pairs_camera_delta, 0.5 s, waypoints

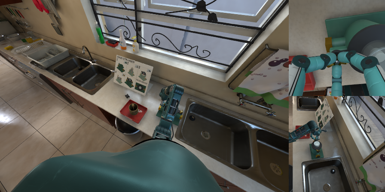R 159 58 784, 0 61 80, 41 73 -56, 9, tips 0 -10 150, 9 5 152, -15 9 152. Base. Camera 799, 0 -60 -80

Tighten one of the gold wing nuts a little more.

position x=-2 y=+2 z=-2 rotation rx=+0.3 ry=+15.2 rz=+20.3 grip=+10 thumb thumb_x=+0 thumb_y=+19 thumb_z=-12 index index_x=-31 index_y=-17 index_z=-26 middle middle_x=+34 middle_y=-19 middle_z=-26 | base forward=+0 left=+0 turn_left=+0.0
